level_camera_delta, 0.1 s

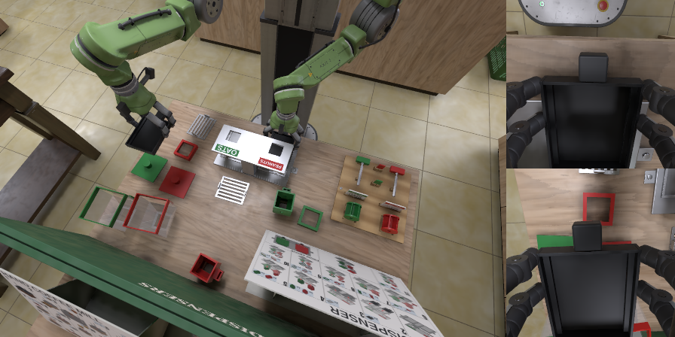R -313 571 400, 0 100 -1, 93 0 -36, 83, tips 18 -51 146, 18 48 146, -18 49 146, -18 -50 146. L 81 759 455, 1 100 -1, 94 -1 -34, 83, tips 18 51 146, 18 -48 146, -18 -48 146, -18 50 146. Base. Camera 1575, -3 91 40, 100 4 0

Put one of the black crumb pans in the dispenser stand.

R500500500500500500485t500538493i500446484m500446484r500556484 L497506494500500500485t500462493i500554483m500554484r500444484
